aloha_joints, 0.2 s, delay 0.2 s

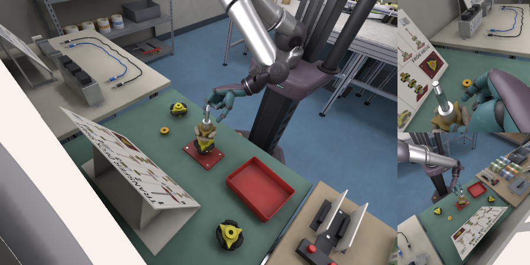R joints 34 58 73 131 65 -93 11, 490 55 185, 64 15 -75, 22 -98 -1, 24, tips 15 20 124, 15 74 126, 6 43 74, -10 40 66, -22 39 60. Torso joints 696. Camera 853 410 655, -44 -51 -74, -79 61 4
[0.586, 1.017, 1.283, 2.279, 1.132, -1.630, 0.187, 0.25, 0.015, 0.020, 0.124, 0.015, 0.074, 0.126, 0.006, 0.043, 0.074, -0.010, 0.040, 0.066, -0.022, 0.039, 0.060, 0.696]

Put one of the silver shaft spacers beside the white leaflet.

[0.547, 1.051, 1.227, 2.200, 1.097, -1.606, 0.166, 0.25, 0.015, 0.019, 0.125, 0.015, 0.074, 0.126, 0.006, 0.043, 0.074, -0.010, 0.040, 0.066, -0.021, 0.039, 0.060, 0.697]
